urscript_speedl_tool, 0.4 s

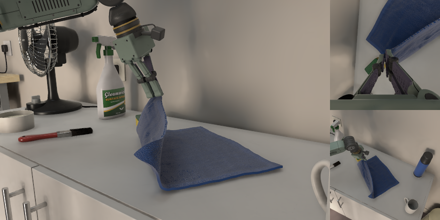R -28 106 732, 35 92 15, -46 32 -83, 2. Camera 236, 0 21 98, 100 2 0

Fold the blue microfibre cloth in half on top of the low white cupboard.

speedl(in_tool([0.020, -0.048, 0.078, 0.14, 0.00, -0.45]), a=5)
rq_move(254)
